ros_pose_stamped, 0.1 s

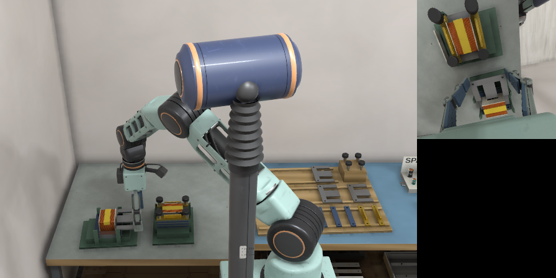R 425 385 69, 0 0 -100, -100 -2 0, 96. Base. Camera -963 244 1170, 85 -4 -52, -6 -100 -1
pose: {position: {x: 0.4249, y: 0.3848, z: 0.0687}, orientation: {x: 0.715, y: -0.699, z: 0.001, w: 0.002}}
gripper: {position: 0.0955}
base: {forward: 0.0000, left: 0.0000, turn_left: 0.000}

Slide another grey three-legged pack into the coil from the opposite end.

pose: {position: {x: 0.4246, y: 0.3891, z: 0.0583}, orientation: {x: 0.715, y: -0.699, z: -0.001, w: 0.001}}
gripper: {position: 0.0856}
base: {forward: 0.0000, left: -0.0001, turn_left: 0.000}
